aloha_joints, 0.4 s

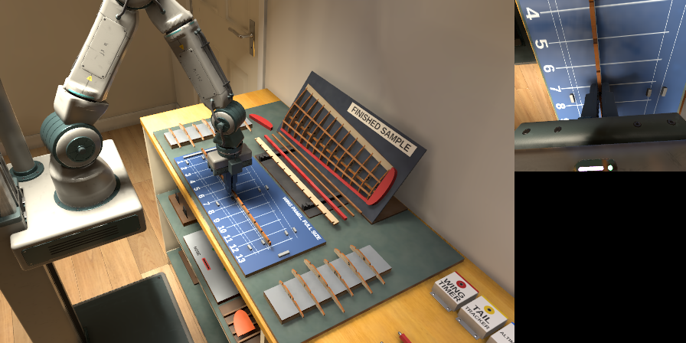R joints -12 29 -35 130 34 29 40, 416 -118 54, 0 0 -100, 100 1 0, 4. Torso joints 540. Base. Camera 66 -926 801, 37 69 -62, 89 -46 2
[-0.202, 0.508, -0.603, 2.275, 0.591, 0.513, 0.695, 0.04, 0.540, 0.000, 0.000, 0.000]

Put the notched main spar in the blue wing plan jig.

[-0.190, 0.516, -0.592, 2.275, 0.602, 0.504, 0.685, 0.00, 0.540, 0.000, 0.000, 0.000]
